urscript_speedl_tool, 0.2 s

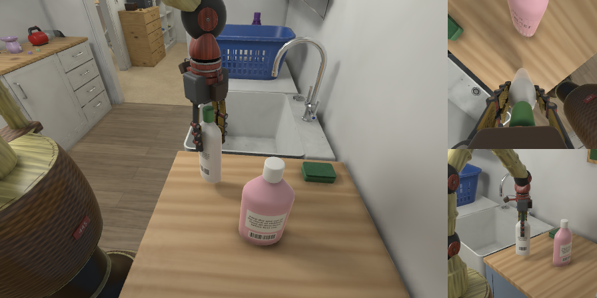R -36 337 452, 0 100 0, -72 0 -70, 52. Camera 522, 1 64 77, 100 -1 0

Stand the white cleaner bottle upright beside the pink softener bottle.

speedl(in_tool([0.100, -0.056, -0.003, 0.01, 0.01, -0.27]), a=5)
rq_move(178)
